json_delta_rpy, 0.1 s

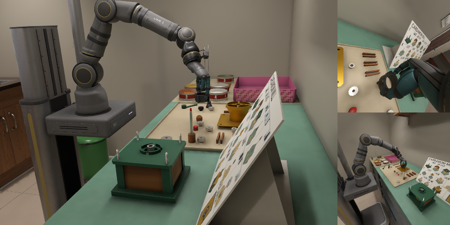R 535 -50 960, -1 1 -100, 59 -81 -1, 28, tips 13 10 105, 13 64 105, 5 37 53. Base. Camera 707 -1046 1203, -28 92 -29, 96 27 -6

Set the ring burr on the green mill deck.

{"arm": {"position": {"x": 1.4, "y": -23.3, "z": 3.8}, "rotation": {"roll": -0.5, "pitch": -0.2, "yaw": 1.2}, "grip": 0.15}}
